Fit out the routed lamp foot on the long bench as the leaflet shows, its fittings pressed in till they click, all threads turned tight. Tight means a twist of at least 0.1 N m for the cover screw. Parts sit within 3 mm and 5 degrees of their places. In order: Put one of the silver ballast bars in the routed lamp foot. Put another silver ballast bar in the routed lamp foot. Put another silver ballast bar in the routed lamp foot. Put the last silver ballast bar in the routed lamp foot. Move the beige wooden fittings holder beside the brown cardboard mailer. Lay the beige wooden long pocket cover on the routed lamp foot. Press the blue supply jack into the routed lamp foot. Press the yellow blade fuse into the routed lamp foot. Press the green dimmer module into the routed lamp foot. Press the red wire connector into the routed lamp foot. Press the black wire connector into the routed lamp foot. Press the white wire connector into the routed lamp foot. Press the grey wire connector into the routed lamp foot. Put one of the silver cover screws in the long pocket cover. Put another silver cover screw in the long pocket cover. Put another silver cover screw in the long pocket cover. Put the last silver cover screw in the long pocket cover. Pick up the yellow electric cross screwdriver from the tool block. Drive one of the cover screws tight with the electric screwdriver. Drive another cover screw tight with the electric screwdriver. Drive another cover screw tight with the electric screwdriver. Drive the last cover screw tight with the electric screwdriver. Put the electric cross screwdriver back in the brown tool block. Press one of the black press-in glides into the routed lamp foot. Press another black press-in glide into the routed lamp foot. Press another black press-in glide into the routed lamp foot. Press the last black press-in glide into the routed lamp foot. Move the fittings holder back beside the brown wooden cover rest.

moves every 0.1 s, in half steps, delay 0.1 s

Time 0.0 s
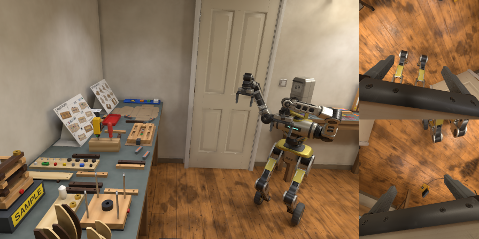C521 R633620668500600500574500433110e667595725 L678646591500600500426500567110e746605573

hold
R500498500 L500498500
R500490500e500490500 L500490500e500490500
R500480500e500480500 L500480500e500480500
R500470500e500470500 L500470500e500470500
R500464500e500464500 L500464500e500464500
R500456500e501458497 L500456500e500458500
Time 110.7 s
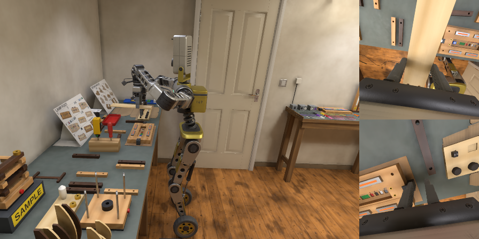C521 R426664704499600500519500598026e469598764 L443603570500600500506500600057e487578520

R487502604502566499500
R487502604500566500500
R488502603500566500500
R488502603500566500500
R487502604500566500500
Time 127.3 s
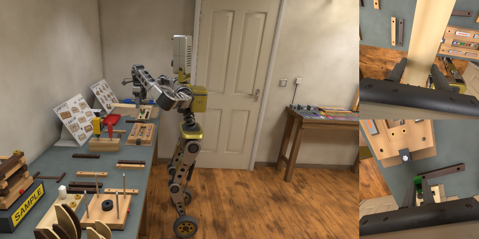C521 R428659696500600500400500499015e460599758 L443603570500600499506501600057e486578520

R513500398
R513500398
R512498397
R512498397
R512500397e446504411
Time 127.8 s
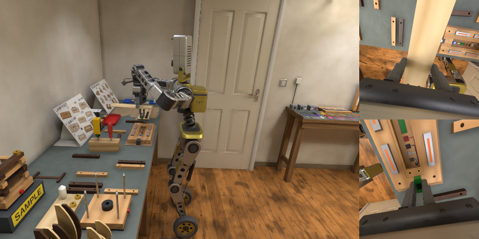C521 R432659668500600500400500499015e441603737 L443603570500600499506501600057e486578520

R511506399
R510512402
R511526414
R509538434
R504554465
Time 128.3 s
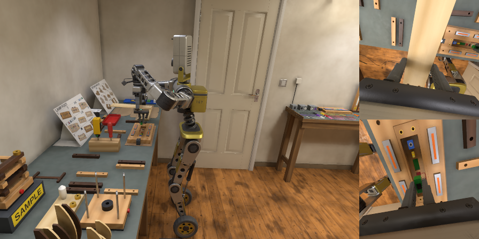C521 R435663643500600501400500499015e433607714 L443603569500600499506501600057e486578520

R500564488
R500554500
R501538502
R500520500
hold
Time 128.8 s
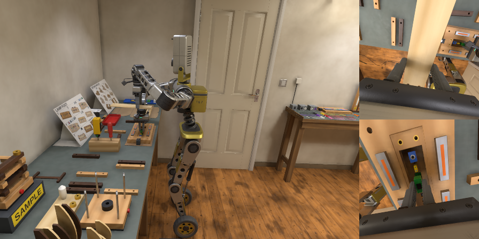C521 R435676640500600500400500499015e434613712 L443603570500600500506500600057e486578520

hold
hold
R501508502
R501516502
R500520500
R500516500
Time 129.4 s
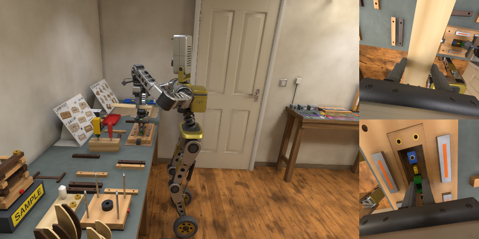C521 R435678640500600500400500499015e434614712 L443603569500600500506500600057e486578520

R500514500
R498516501
R498522501
R498528501
R501530502
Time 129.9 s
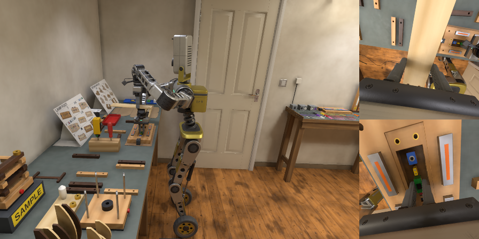C521 R435680640500600500400500498015e434615712 L443603570500600499506501600057e486578520

hold
R501528502
hold
R501526502
R501514502
R501502502500500500510
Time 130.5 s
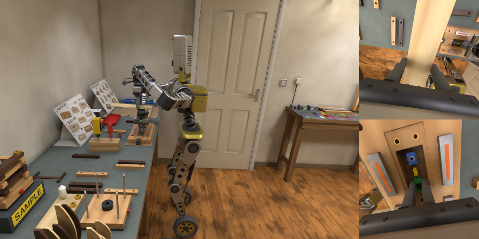C521 R435680640500600500400500498015e434615711 L443603570500600499506501600057e486578520

R501500502500500500508
R500494500
R500474500
R499452498
R499428498
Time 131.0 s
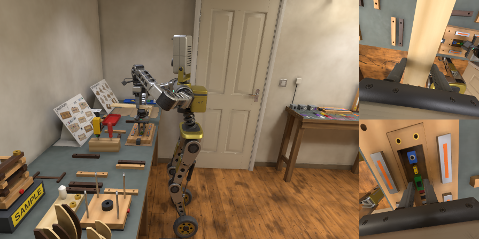C521 R435675640500600500400500498023e434612712 L443603570500600500506500600057e486578520

R499416506
R496426535500500500503
R492448568499500498504
R490472591
R488488599
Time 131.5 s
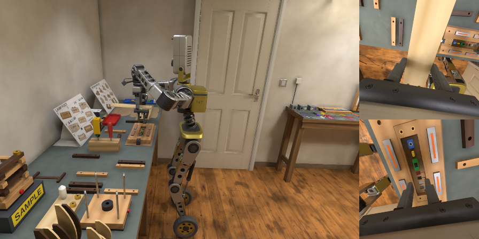C521 R434659650500600499400500498027e434605720 L443603569500600500506500600057e486578520

R488498599
R488502599
R487504602
R487504602503500501503e562484579
R489504601e566484570
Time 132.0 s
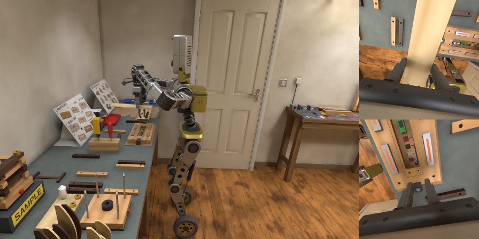C521 R430659680500600500400500498030e451601749 L443603570500600500506500600057e486578520

R488502599e570488565
R486504600500500500500e574490560
R487504602e574486551
R487502602
R488502599
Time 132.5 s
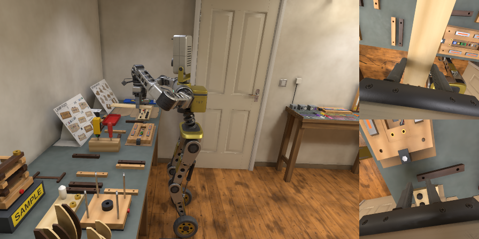C521 R427660705500600500400500498030e466598762 L443603570500600500506500600057e486578520

R489504601
R487504602
R486504600
R486502600
R489502601
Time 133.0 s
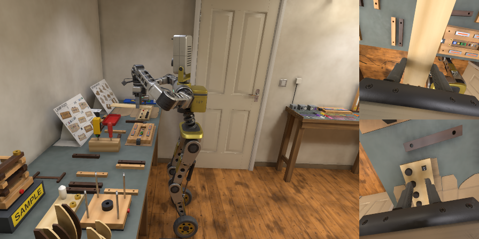C521 R423660734500600500400500498030e485595770 L443603569500600500506500600057e486578520

R489504601
R488504599
R486504600
R486510600
R489516596
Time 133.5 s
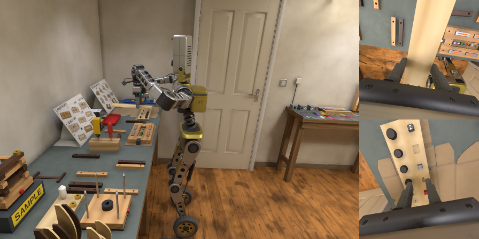C521 R420662762500600499400500498030e490595772 L443603569500600500506500600057e486578520

R490528583
R492538564
R496538535
R500530512
R500516500
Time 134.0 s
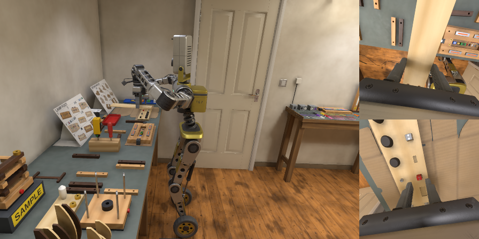C521 R418670776500600500400500498030e487596771 L443603570500600500506500600057e486578520

hold
hold
hold
R500514500
R500528500
R500536500
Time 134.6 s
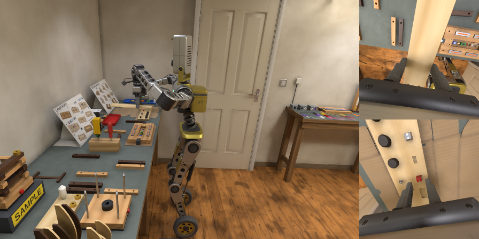C521 R418672776500600500400500498030e487597771 L443603569500600500506500600057e486578520

R499534498
R500524500
R500512500
hold
R500502500
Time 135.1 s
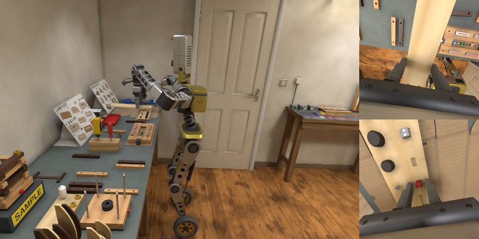C521 R418679776500600500400500498030e485598770 L443603570500600500506500600057e486578520

R500500500500498500477
hold
R500500500500500500500
hold
R500496500
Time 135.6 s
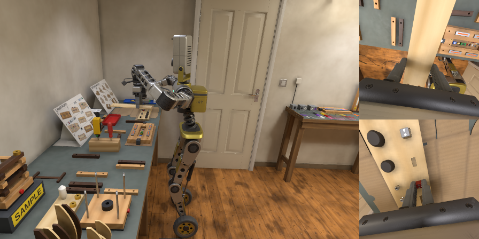C521 R418679776500600500400500498013e485598770 L443603569500600500506500600057e486578520

R500476500
R500454500
R500442500
R501438494
R505442466
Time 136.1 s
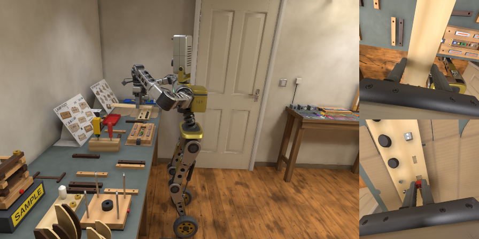C521 R418668775500600500400500498013e488596771 L443603570500600500506500600057e486578520

R509450434
R510468409
R512484401
R515494397
R513498396
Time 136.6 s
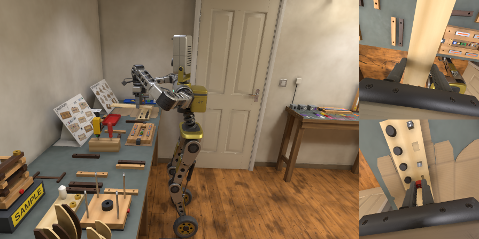C521 R421660752500600500400500498013e490595772 L443603570500600499506501600057e486578520

R513500396
R513500396e467502492 Le500502500
R513500398
R513498398
R515500397
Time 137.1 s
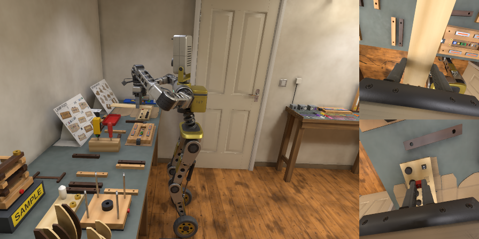C521 R425660724500600500400500498013e481596769 L443603569500600499506501600057e486578520

R513500396
R512500397
R512498397e427504461
R515498397
R515498397
